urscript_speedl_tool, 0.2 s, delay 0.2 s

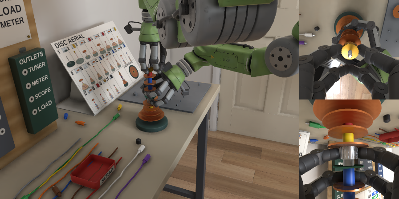R -31 416 860, -81 52 -29, 34 0 -94, 19, tips 18 -18 131, 18 17 131, -18 8 127, -18 -9 128. L 2 312 860, 1 100 0, 39 0 92, 19, tips 19 18 146, 18 -16 146, -18 -4 145, -18 5 145. Base. Camera 520, -2 44 90, 100 4 0

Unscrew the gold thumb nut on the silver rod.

speedl(in_tool([0.000, 0.000, 0.000, 0.00, 0.00, 0.00]), a=5) # right
rq_move(247) # right
set_thumb([0.000, 0.001, -0.005]) # right
set_index([0.000, 0.005, 0.000]) # right
set_middle([0.000, 0.000, 0.000]) # right
set_ring([0.000, 0.000, 0.000]) # right
speedl(in_tool([-0.001, 0.020, -0.001, 0.00, 0.00, -1.06]), a=5) # left
rq_move(247) # left
set_thumb([0.000, 0.000, 0.000]) # left
set_index([0.000, 0.000, 0.000]) # left
set_middle([0.000, 0.000, 0.000]) # left
set_ring([0.000, 0.000, 0.000]) # left
set_base([0.000, 0.000, 0.00])
